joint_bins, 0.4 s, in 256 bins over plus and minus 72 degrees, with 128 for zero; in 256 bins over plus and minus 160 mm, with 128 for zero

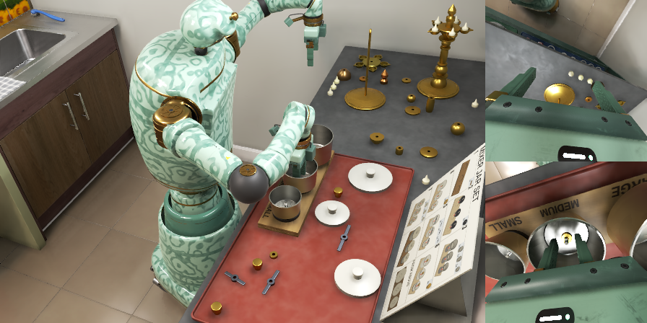R joints 100 41 -89 123 124 -111 128, 424 -144 70, 0 -1 -100, 18 98 -1, 33. L joints 108 83 -73 123 155 -137 95, 385 384 187, 0 0 -100, 0 100 0, 110. Torso joints 231. Base. Camera 627 -1250 1061, -25 73 -63, 96 25 -9

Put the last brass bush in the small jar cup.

143 134 131 129 148 121 126 79 128 128 128 128 128 128 129 255 128 128 128 128
